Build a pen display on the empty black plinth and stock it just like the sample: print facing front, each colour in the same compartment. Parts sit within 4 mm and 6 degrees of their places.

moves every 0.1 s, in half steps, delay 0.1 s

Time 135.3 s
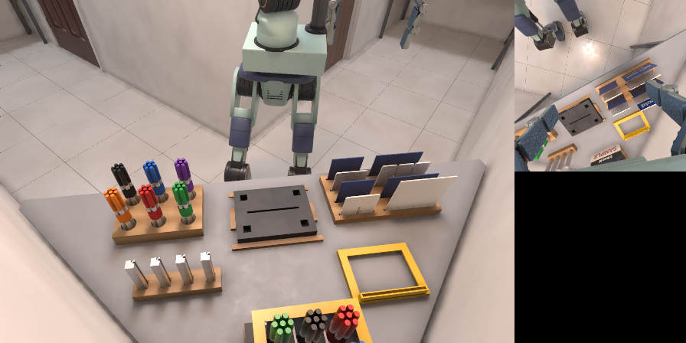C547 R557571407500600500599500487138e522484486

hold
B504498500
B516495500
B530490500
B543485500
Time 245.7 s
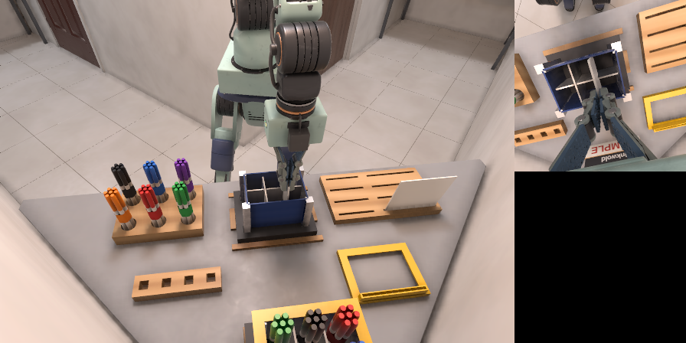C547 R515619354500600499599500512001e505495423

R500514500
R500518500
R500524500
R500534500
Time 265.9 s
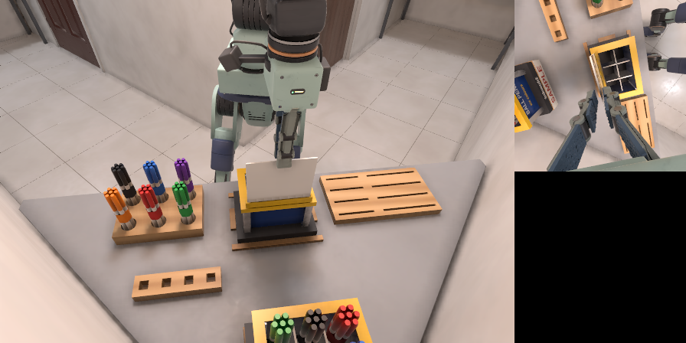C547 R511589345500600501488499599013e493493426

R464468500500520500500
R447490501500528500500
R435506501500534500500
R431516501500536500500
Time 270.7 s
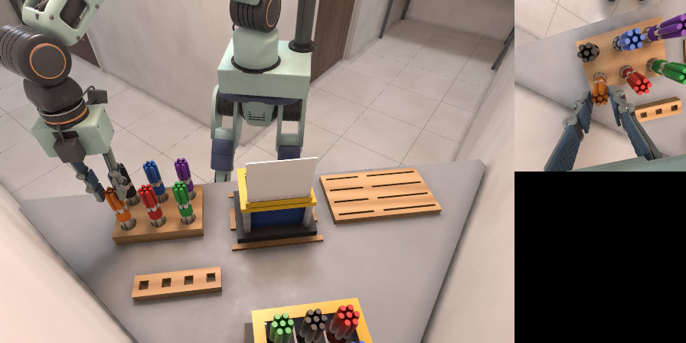C547 R425617347500600500599501511029e467508414

R500450500
R502434500
R504418499
R512406502
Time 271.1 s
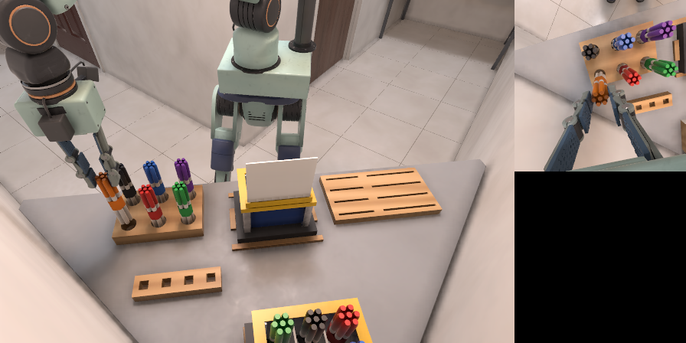C547 R426604347499600499599501511029e469505417

R521396503
R535400502
R551406502
R570422505
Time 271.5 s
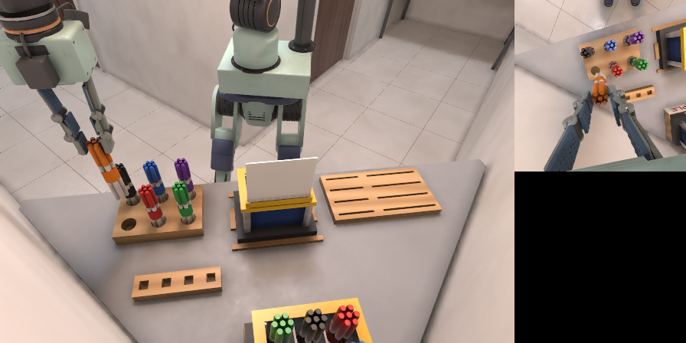C547 R431583347499600499599501511029e474499423

R584436506
R594458507
R602476505
R610490506
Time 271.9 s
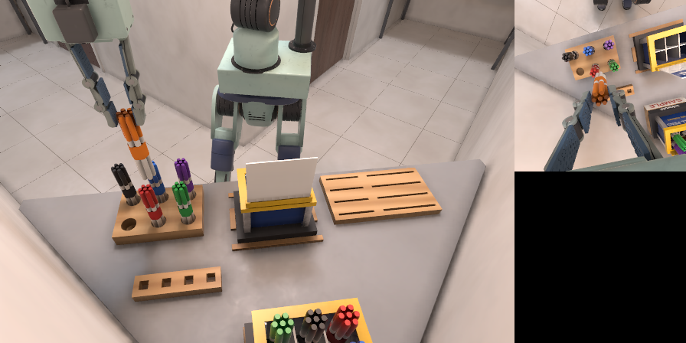C547 R450570349499600499599501511029e483493429

R611498508
R607502509
R609502508
R611500508
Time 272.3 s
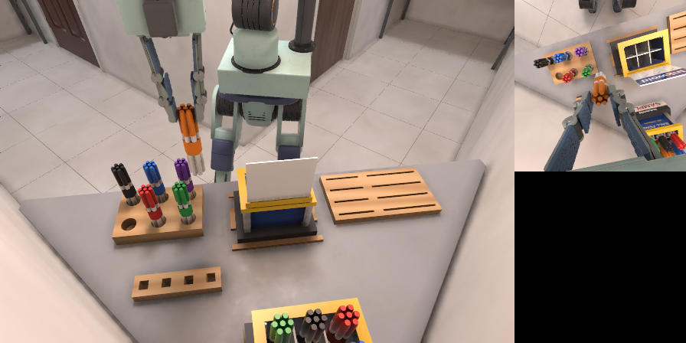C547 R474570350499600499599501511029e491489436

R611500508
R608502506
R603504507
R584508506
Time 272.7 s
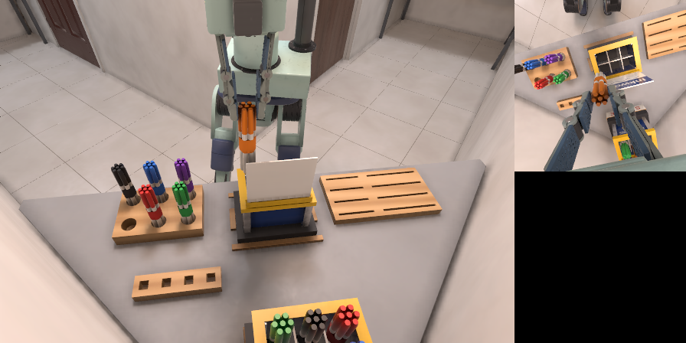C547 R498570352499600499599501511029e496488439

R564512506
R535518502
R514522500
hold
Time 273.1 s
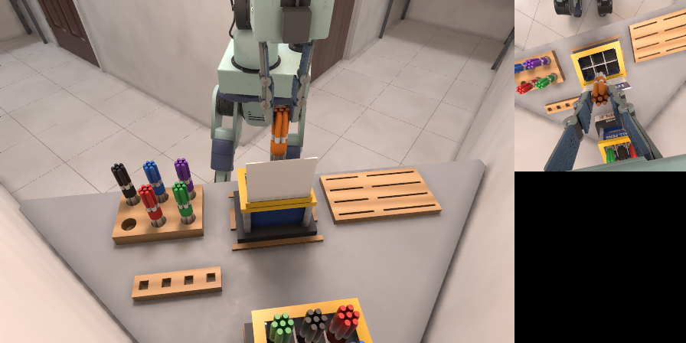C547 R510574353499600499599501511029e499488439

R500504502
hold
R500500500
R500502498
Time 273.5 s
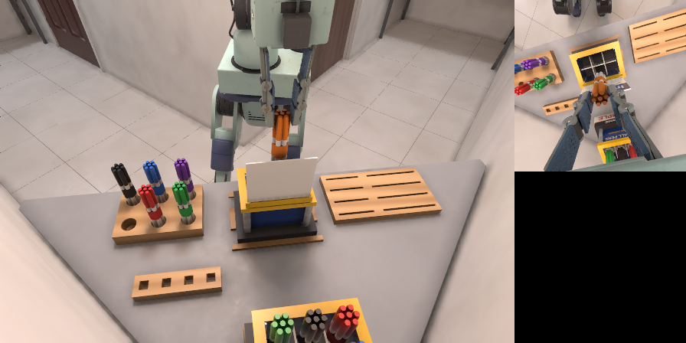C547 R510575353500600499599500511029e499488439

R500510500
R500520500
R500540500
R500556500
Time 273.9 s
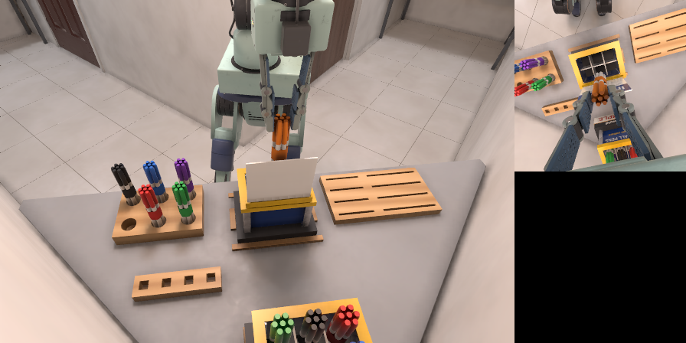C547 R510578353500600499599500511029e499488438

R500560500
R500556500
R500556500
R500562500
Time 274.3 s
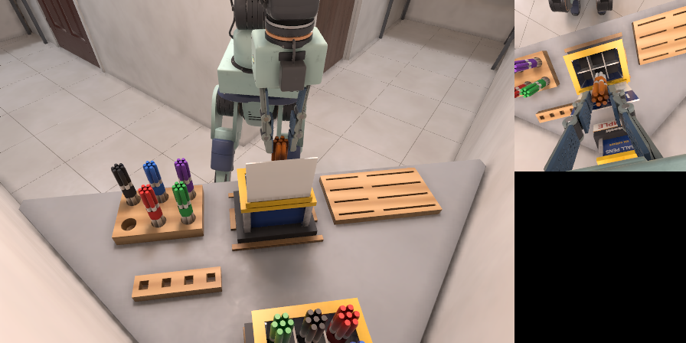C547 R510591353500600500599500511029e499489435

R500570500
R500572500
R500566500
R498554502
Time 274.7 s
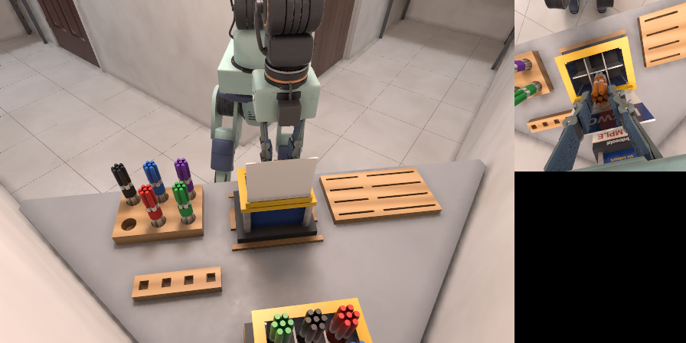C547 R510606353500600500599500511029e499492429

R498536502
R500518500
R500506498
R500502500
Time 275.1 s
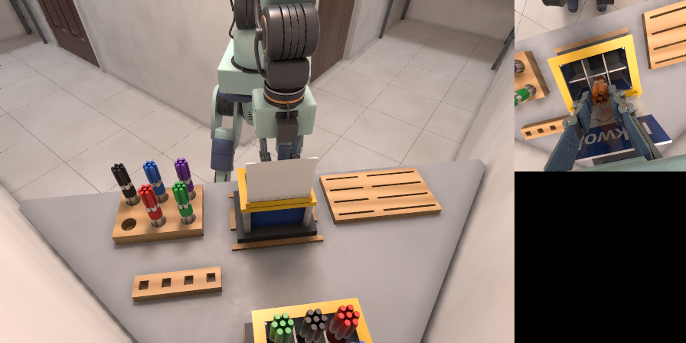C547 R510613353500600499599500511029e499494425

hold
hold
R500500500500500500510
R500500500500500500507
hold
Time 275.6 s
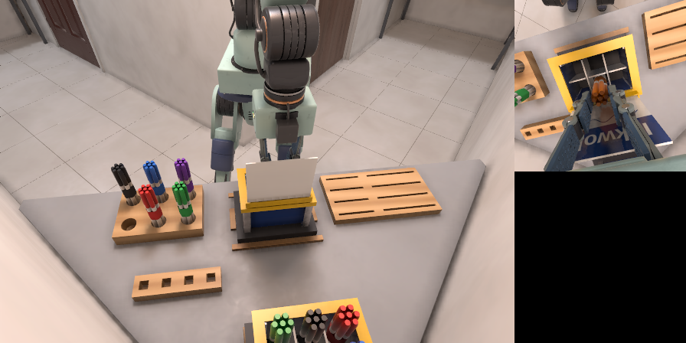C547 R510613353500600499599500511031e499494425

hold
R500494500
R500484500
R500472500
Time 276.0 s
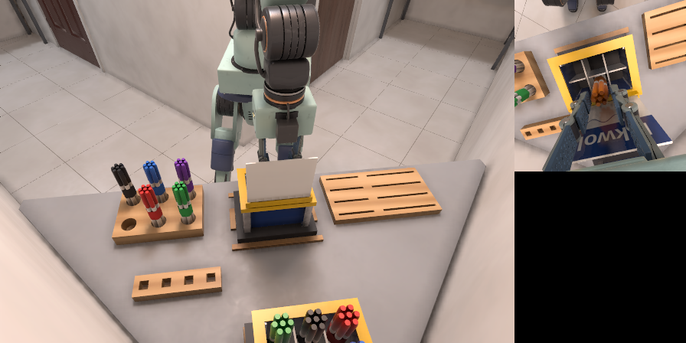C547 R510613353500600499599500511036e499494425

R498460498
R486458502500496500508
R465468510500490500500
R442484518500484500500
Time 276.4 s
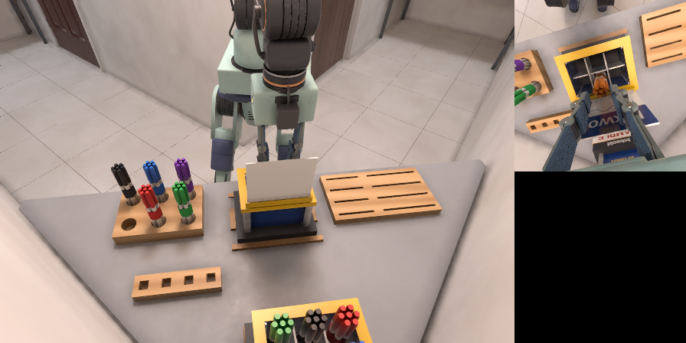C547 R509605353500600499599500513038e499492429

R423498525502478500500
R411506527500474500500
R404510530500472500500
R404508530500474500500
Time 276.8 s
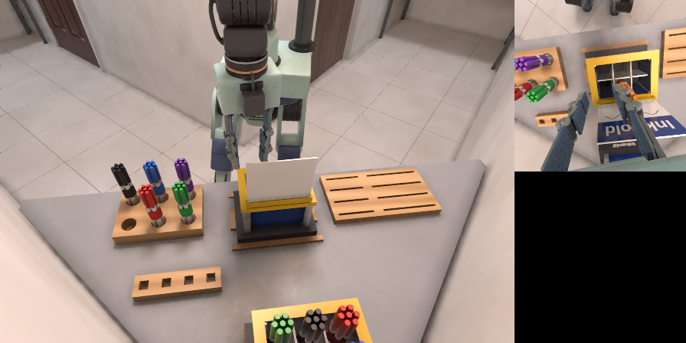C547 R493604358500600499596500528044e494490434

R402510530500474502500
R406510530500472502500
R403512528502472502500
R413514526502476500500
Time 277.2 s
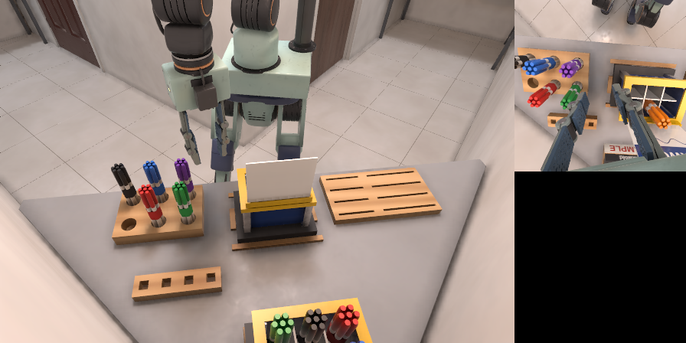C547 R472606364500600499588500547044e489489437

R434518519500482500500
R458520513500488502500
R481520505500494502500
R494516503
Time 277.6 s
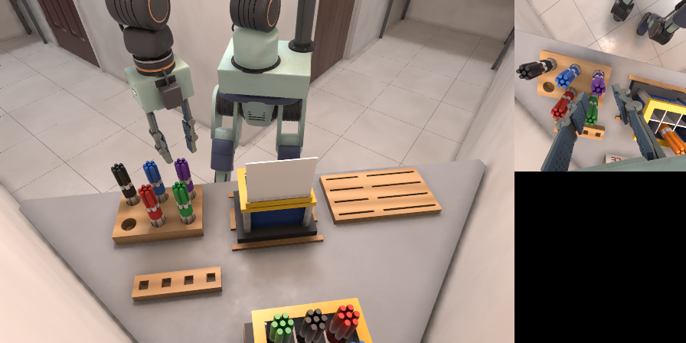C547 R457609369501600500581500559044e484490436

R500508500
hold
hold
hold
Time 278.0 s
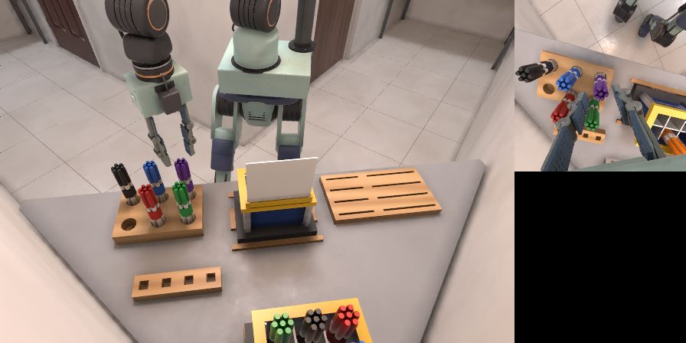C547 R456611369500600500580500560044e483491435

R500508500
R500518500
R500526500
R502530500
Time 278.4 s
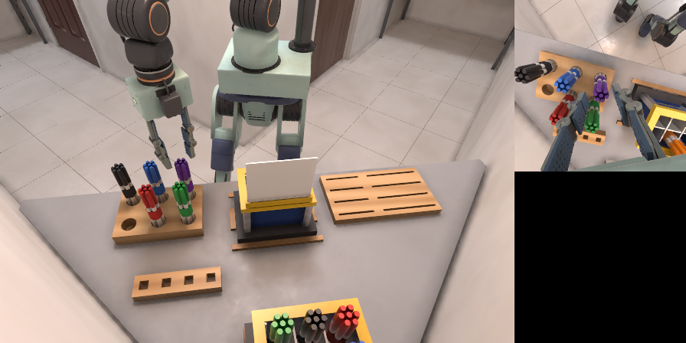C547 R456614369500600500580500560044e482491434

R502524500
R500516500
hold
hold
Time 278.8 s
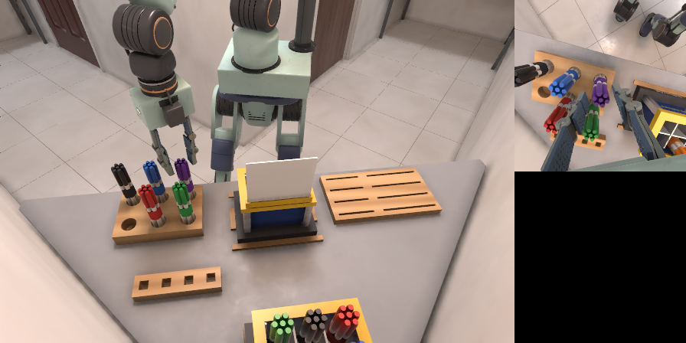C547 R456618369500600500580500560044e481492432

R500500500500500500460
R500500500500500500460
R500500500500500500460
R500500500500500500467
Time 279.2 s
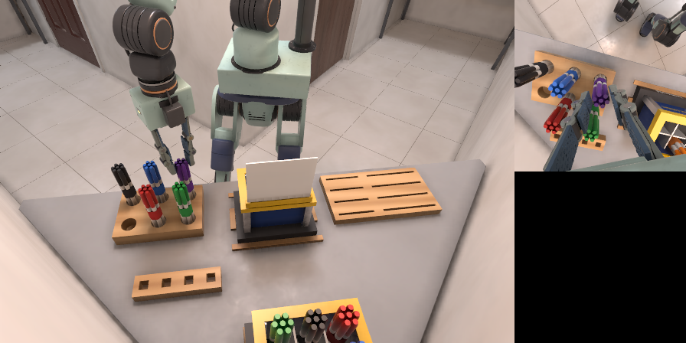C547 R456619369500600500580500560027e481492432

hold
hold
R500498500
R500488500
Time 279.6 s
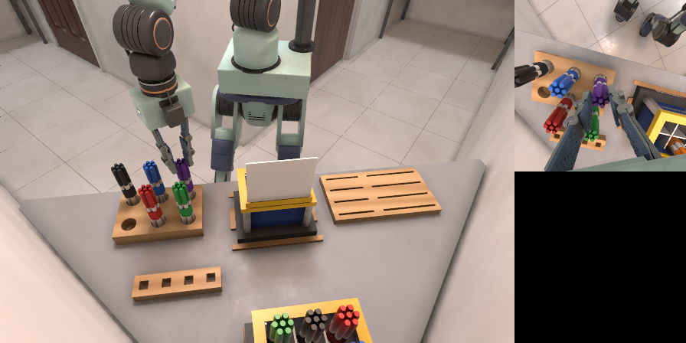C547 R456619369500600500580500560026e481492432

R500476500
R500462500
R502452500
R512442496
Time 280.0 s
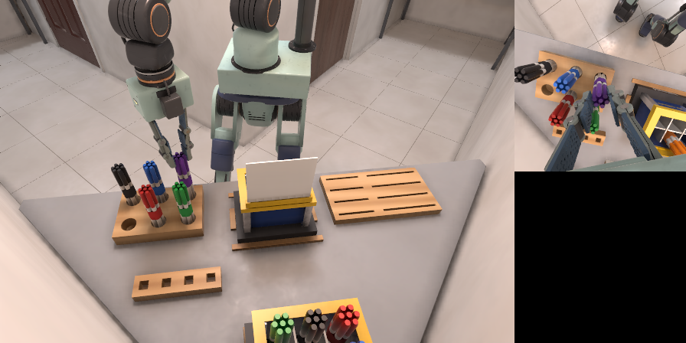C547 R456612369500600500580500560026e482491434

R527436490
R549432480
R568430472
R578434469
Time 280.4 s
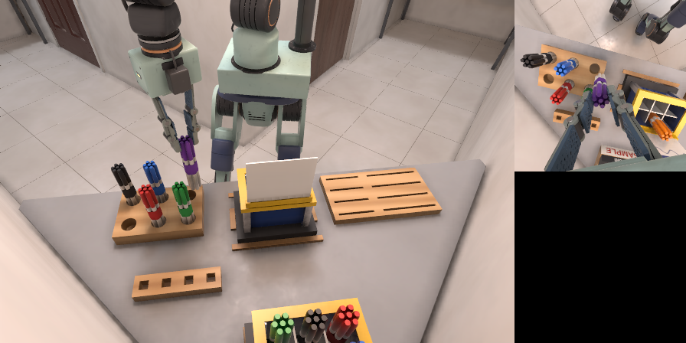C547 R464598366500600499580501560026e487488440

R582434468
R582436468
R582436466
R578442469
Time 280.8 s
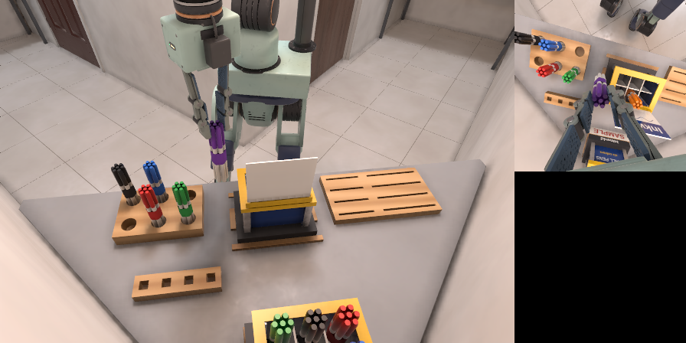C547 R482584359500600500580501560026e492487442

R572446470
R559460476
R542480483
R525500490
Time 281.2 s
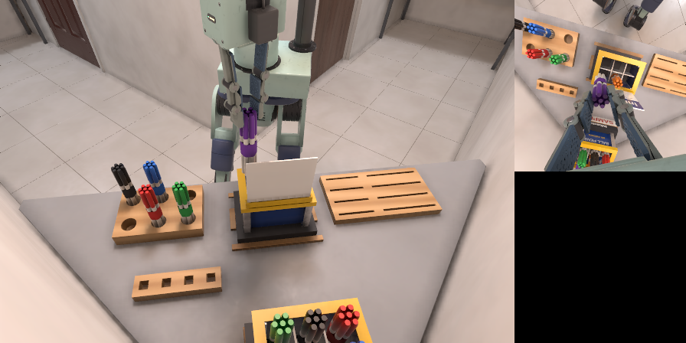C547 R496573353500600500580500560026e495488440

R510512496
R502510500
R500504500
hold
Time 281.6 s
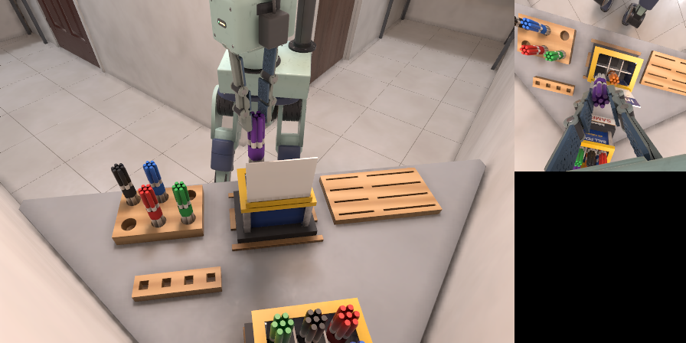C547 R499575352500600500580500560026e495488438

hold
R500510500
R500522500
R500542500
R500556500
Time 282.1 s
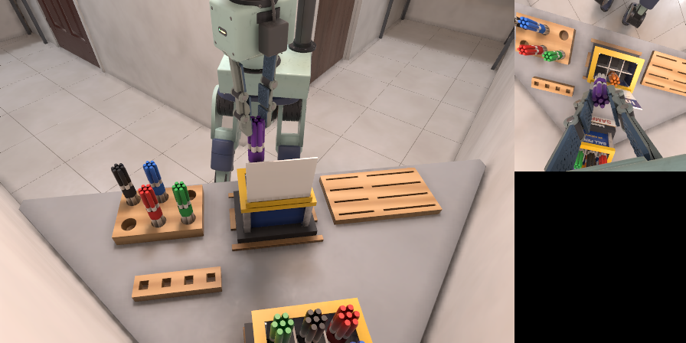C547 R499578352500600500580500560026e495488438

R500560500
R500554500
R500558500
R500562500
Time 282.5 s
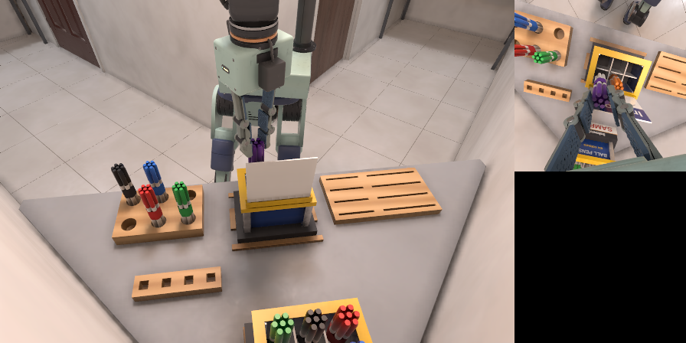C547 R499591352500600500580500560026e494489434

R500568500
R500572500
R498564500
R498554502
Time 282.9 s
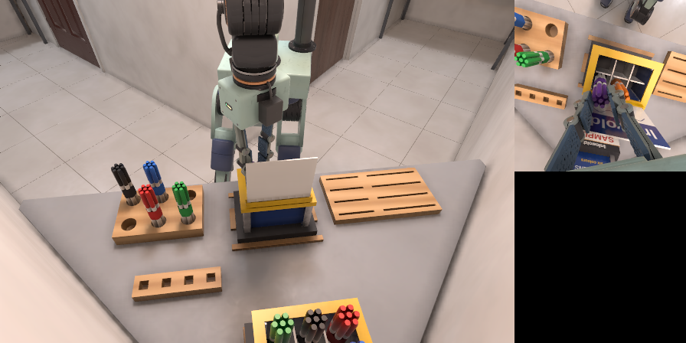C547 R499606352500600500580500560026e494492429

R500536500
R500520500
R500508500
hold
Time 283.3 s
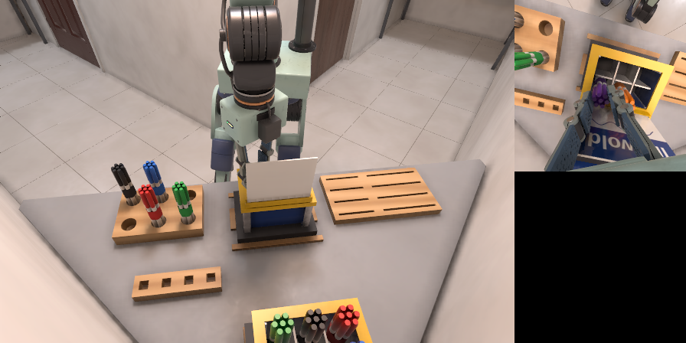C547 R498613352500600500580500560026e493494425

hold
R500500500500500500510
R500500500500500500506
hold
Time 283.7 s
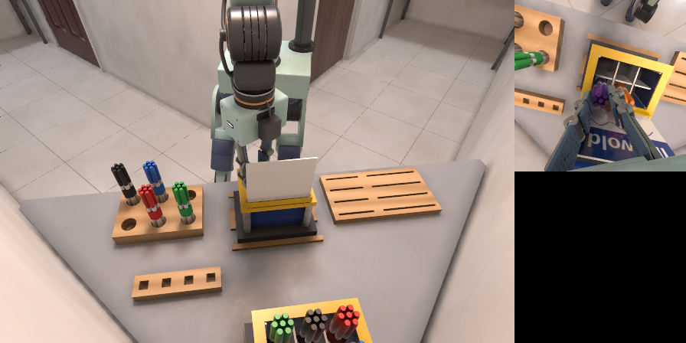C547 R499613352500600499580500560030e493494425

hold
R500494500
R500484500
R500466500
